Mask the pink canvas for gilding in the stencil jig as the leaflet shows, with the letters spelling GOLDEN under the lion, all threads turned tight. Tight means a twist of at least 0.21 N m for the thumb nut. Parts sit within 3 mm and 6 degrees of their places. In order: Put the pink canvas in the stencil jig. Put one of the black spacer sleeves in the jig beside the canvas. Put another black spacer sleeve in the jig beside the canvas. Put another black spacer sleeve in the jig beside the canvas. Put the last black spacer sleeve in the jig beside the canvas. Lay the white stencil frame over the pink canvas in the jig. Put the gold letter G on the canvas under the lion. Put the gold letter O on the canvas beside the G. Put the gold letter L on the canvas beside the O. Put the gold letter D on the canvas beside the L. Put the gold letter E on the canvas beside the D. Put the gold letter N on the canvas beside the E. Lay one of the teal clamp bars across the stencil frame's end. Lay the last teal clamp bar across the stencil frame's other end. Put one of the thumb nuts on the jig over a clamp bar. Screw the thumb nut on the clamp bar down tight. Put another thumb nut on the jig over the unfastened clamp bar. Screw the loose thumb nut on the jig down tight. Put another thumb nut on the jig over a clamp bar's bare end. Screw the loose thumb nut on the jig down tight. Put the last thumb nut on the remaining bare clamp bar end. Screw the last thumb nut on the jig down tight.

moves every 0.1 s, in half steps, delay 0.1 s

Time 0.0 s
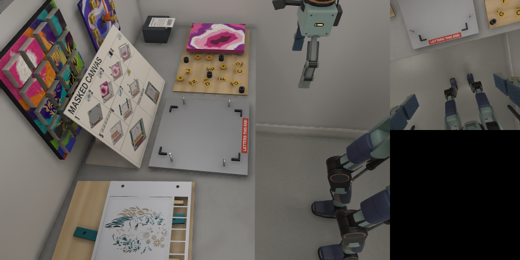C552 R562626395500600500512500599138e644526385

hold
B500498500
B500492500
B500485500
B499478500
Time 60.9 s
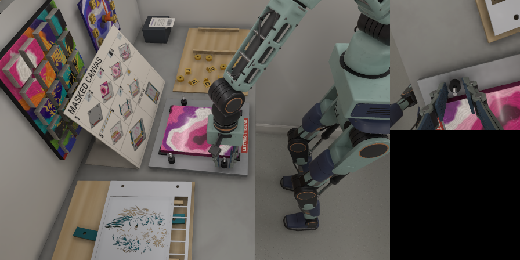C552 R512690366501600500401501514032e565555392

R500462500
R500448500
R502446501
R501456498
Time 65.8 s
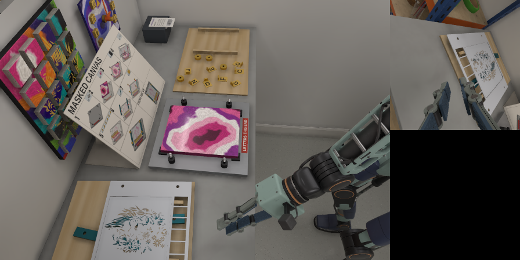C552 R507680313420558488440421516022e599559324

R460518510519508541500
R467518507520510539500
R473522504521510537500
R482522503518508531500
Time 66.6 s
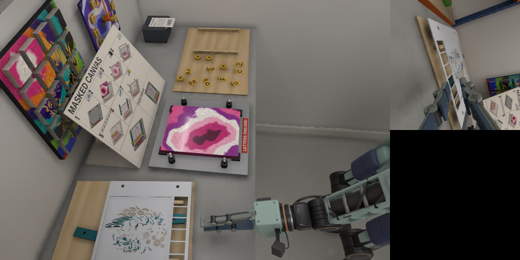C552 R499686315404526504474403501022e597585303

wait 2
R499500497
hold
R501502498
hold
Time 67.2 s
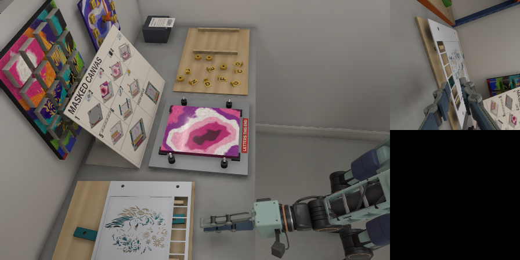C552 R499686315404526504474403502022e597586303

hold
hold
R484514499
R467528500
R463528502
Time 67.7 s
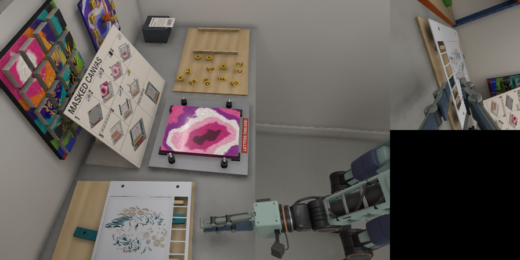C552 R497688315404526504474403502022e595589303

R467520500
R471512501
R470508502501500498500
R473506502
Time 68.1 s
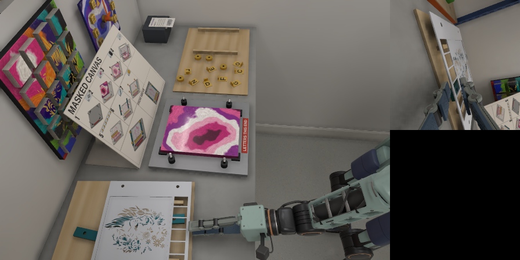C552 R489692315404526505474403501022e592594305

R474502500500500500500
R486502500
R497500501500500500490
R500498500501500506500
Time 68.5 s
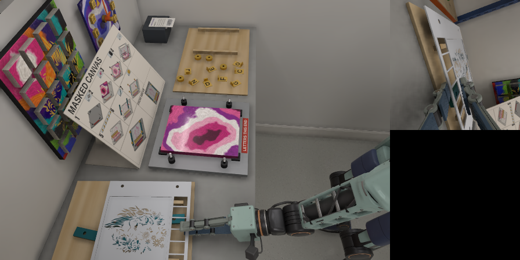C552 R485693315404526505474404501022e591595306

R501494498500500512487
R503492499501500517500
R503486499502500520500
R503488499501500517500
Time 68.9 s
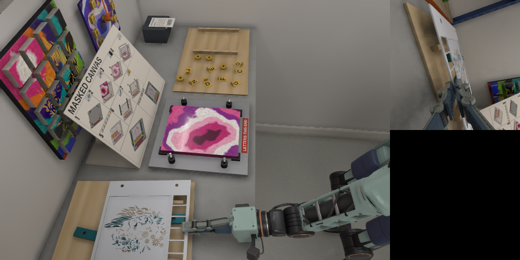C552 R485692315402517505483402500006e592601304

R500488500500500514500
hold
hold
hold
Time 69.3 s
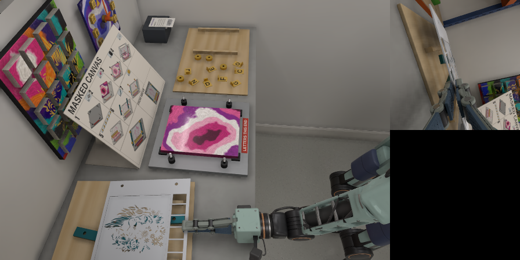C552 R485690315401509505491400500006e592603303

R500500500500500500494
hold
hold
hold
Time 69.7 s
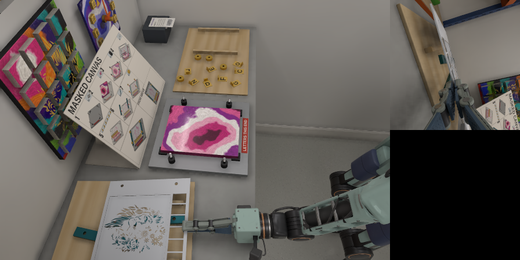C552 R485690315401509505491400500003e592603303

hold
hold
R502488501
R502466501
R510450506
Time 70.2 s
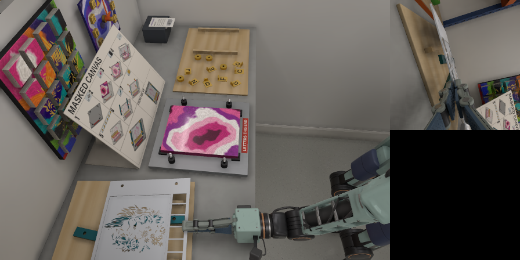C552 R486688315401510505490400500003e593600303

R530450517
R553466529
R570484542
R575498553
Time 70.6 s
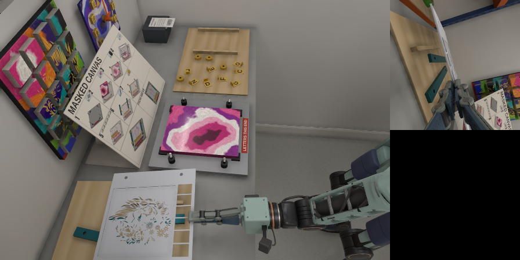C552 R494679320401510504490401500003e596591302

R575500562
R566500571501502503500e489504510
R556500580500504504500e481510514
R543502589
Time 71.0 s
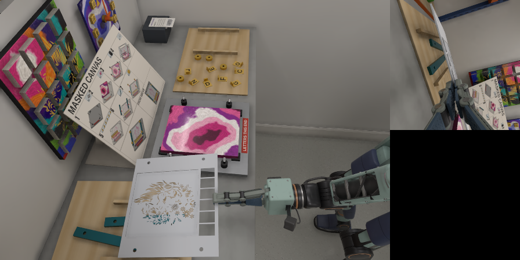C552 R509679333401510505491400500003e594590304

R533502594501504503500
R526500597502506504500
R526500597501506506500
R525498594500506504500
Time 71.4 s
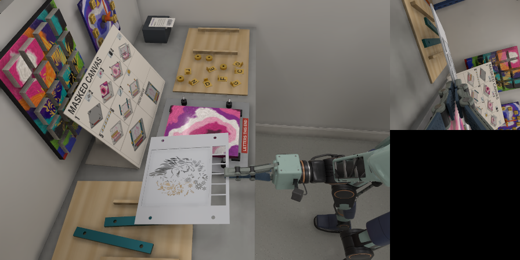C552 R517679354401508508492400500003e588596310

R524498596501506503500
R524500596501504503500
R524500596501506506500
R524500596
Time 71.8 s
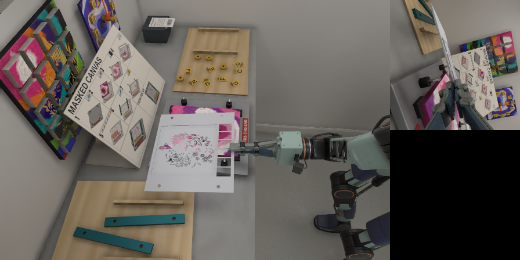C552 R522679375401506510494400500003e581604319

R524500593500506504500
R522502581
R516508560501504503500
R509510534
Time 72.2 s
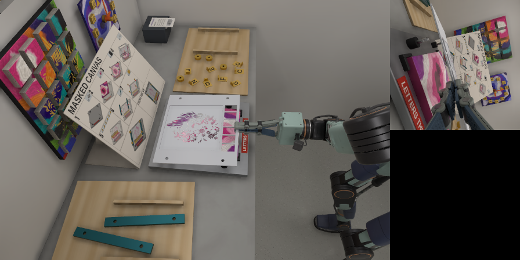C552 R528680393401504513496400501003e576612329

R503504514
hold
hold
hold
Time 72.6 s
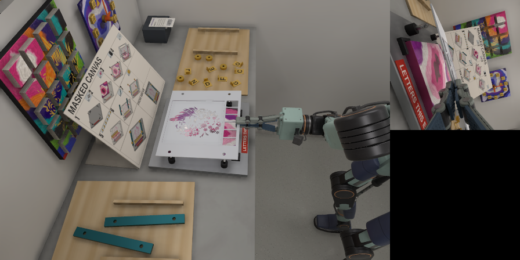C552 R528681396401504514496400501003e575613330

hold
R500500500501500503500
hold
hold
R500498500
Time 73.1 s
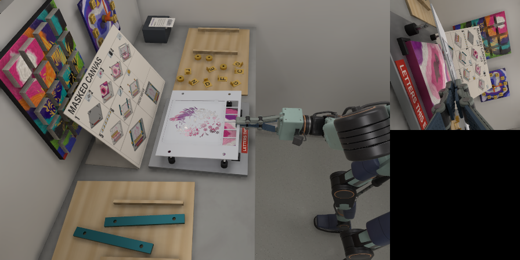C552 R528681396401503514497400500003e575614330

hold
hold
R500502500
R502506501
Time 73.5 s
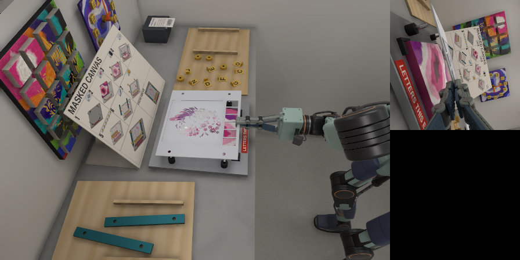C552 R528681396401503514497400500003e575614330

R502510501501498503500
R502510501
R500510500501500503500
R500510500
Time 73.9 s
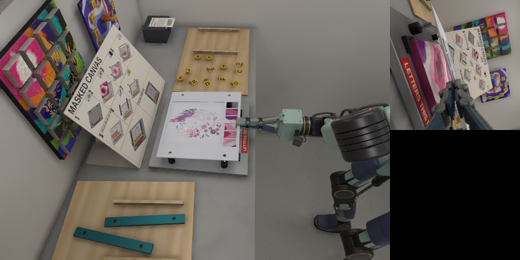C552 R528683396401502514498400500003e575617331

R500512500
R500510500
R501510498
R501510498
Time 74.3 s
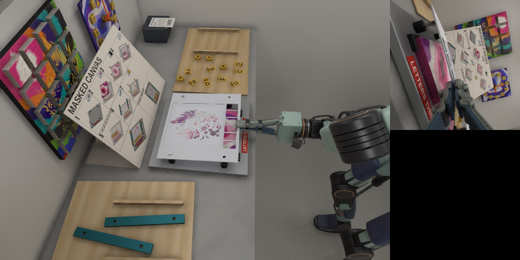C552 R529686396401502514498400500003e575619332

R500510500
R500510500
R500510500
R500510500
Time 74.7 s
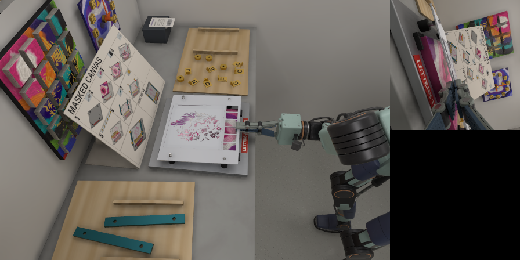C552 R529688396401502514498400500003e575621332

R500508500
hold
R500500500
hold
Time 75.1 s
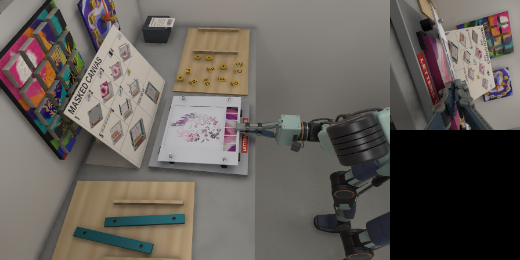C552 R529689396401502514498400500003e575621332

hold
hold
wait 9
R500498500500500500510
R500498500500500500503
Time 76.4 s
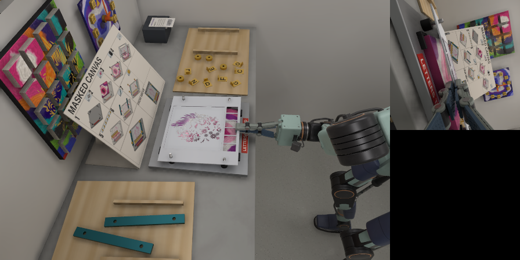C552 R529689396401503514497400500003e575621332

R498498499499500497508
R497498501499500490500
R496494500497500482510
R496492500496500476500
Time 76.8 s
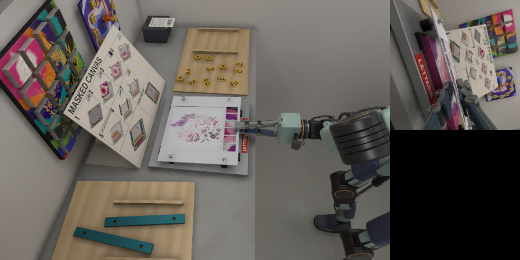C552 R528688396401510514490400501018e575616330

R496490500495500471500
R498492499496500469500
R500494500496500469500
R500494500496500469500
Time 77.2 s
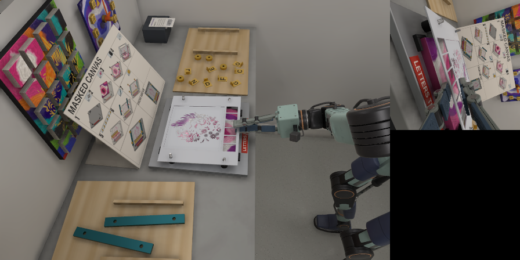C552 R528686396406532513468405504020e578602326

R500494500497502475500
R502496501498502480500
R502498501499500487500
hold
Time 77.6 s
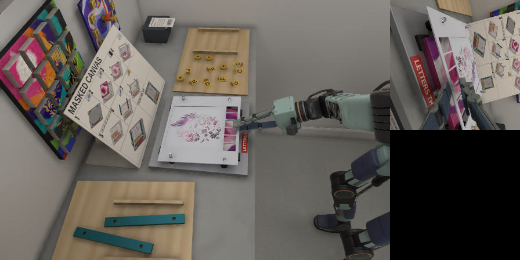C552 R528685396412546512454411506020e581591324

hold
hold
R501500498
R507500497
R511500498499500497500
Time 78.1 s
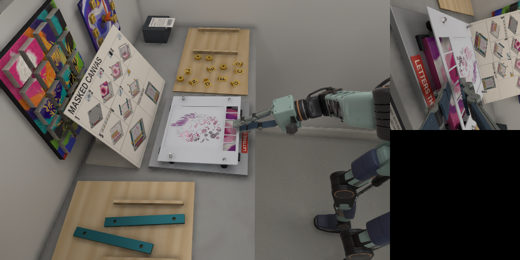C552 R528685396412547512454412506020e581591324

R515500498500500493500
R517498499498500492500
R518494497498500492500
R518488497498500489500
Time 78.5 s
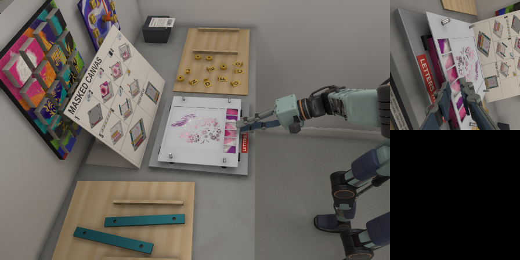C552 R532685395415551512450414507020e582588324

R517480499501500487500
R509474501513500487500
R497474501525500490500
R494474501533500490500
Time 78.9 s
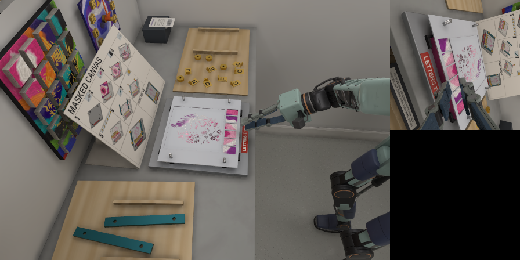C552 R534680395419557515442418502020e588580318

R495472504534502488494
R501474506532502483500e552486441
R507478504529500476500e551480454
R515482507525500471500e546466472
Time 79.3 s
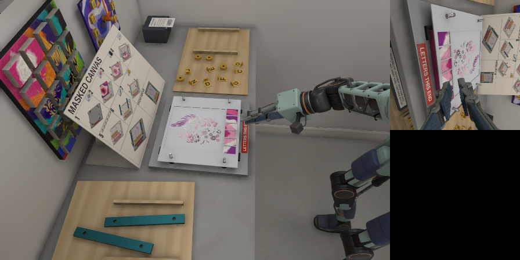C552 R534675396426561529433428483014e599576306

R521484508522500469500e542448494
R528486508517498466500e535426523
R531490508511494460500e531406555
R536498511506492457500e524390596
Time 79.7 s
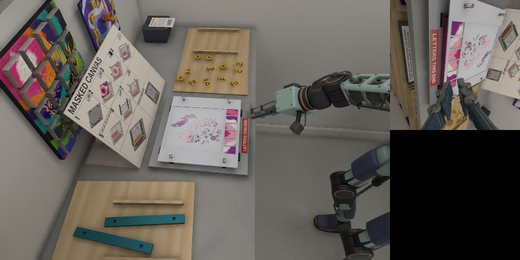C552 R539671397442572538418449473014e607561311

R537508512502490456500e520382643
R530510509498492466500e516400657
R516502505498494480500e520430641
R511500502497494486500e519450626
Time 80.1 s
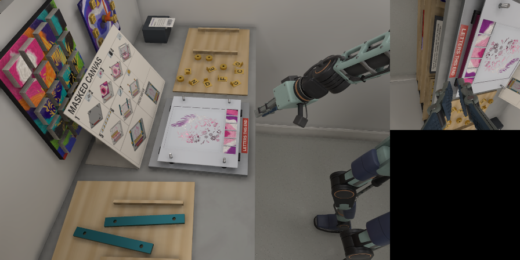C552 R545673400462585536409474467014e611541340

R513502501496494488500e519464623
R511498505498496489500e522474611
R510498504498496489500
R512502500496494488500
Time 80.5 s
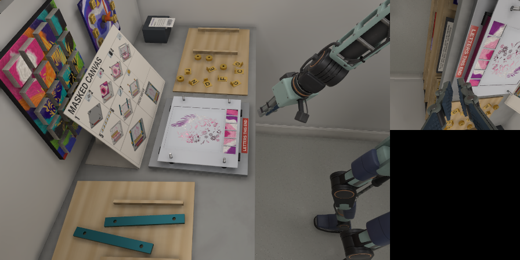C552 R547672400468588534409481464014e615536362

R519506503491492480500
R530510505487488473500e510500577
R537512505480486468500e511506580
R540514500475482468500
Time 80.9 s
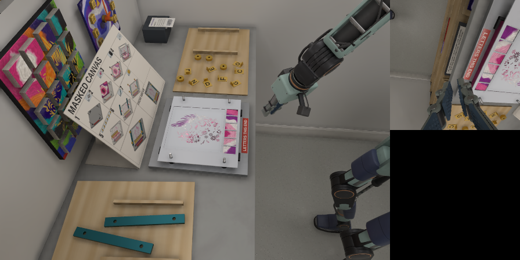C552 R553673401481595526409493459014e617536376

R541512502472482470500
R543512504470484476500
R537510502473488483500
R519506500485494490500
